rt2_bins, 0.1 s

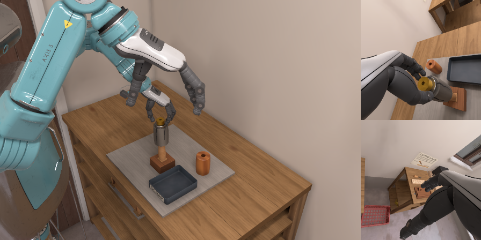R 532 -196 674, 0 0 -100, 100 0 0, 96, tips 15 -12 123, 21 106 124, 4 106 125. L 416 340 248, -1 1 -100, -100 3 1, 39, tips 15 -20 124, 23 -73 125, 6 -73 125. Base. Camera 626 -704 1005, -10 81 -58, 99 12 -1

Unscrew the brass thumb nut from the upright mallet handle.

0 128 128 128 128 128 128 0 128 128 128 128 128 128 128 128 128 128 128 128 127 128 98 152 128 128 128 128 128 128 128 128 128 128 128 128
